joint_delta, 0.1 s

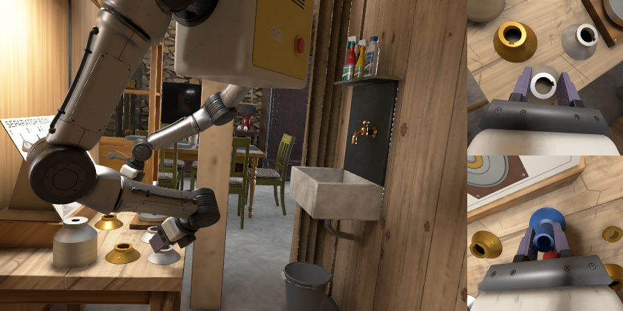R joints 52 23 -90 63 53 -40 -157, 590 -136 71, 34 20 -92, 50 -87 0, 30. L joints 21 21 -113 102 -31 -92 -66, 189 50 43, 72 0 -70, 1 -100 0, 45. Torso joints 581. Base. Camera -402 655 404, 54 -83 -14, -83 -55 7

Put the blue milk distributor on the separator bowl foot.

R503506501513497493507470 L500500500500500500500491 B500500500
